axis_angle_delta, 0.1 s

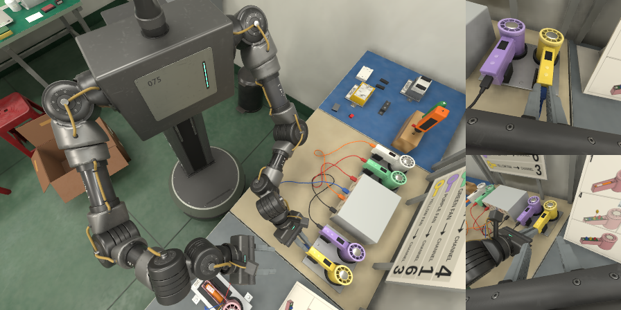R 631 -32 220, 45 67 -59, 83 -55 0, 43. L 670 118 65, 79 23 -57, 28 -96 0, 11. Base. Camera 593 -111 894, -39 22 -89, 54 84 -2

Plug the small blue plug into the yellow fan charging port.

right position: 0.0 0.0 0.0
left position: -0.3 -0.1 0.0; rotation: -0.52 0.85 -0.10 0.2; gripper: 2.6
base: 0.0 0.0 0.0
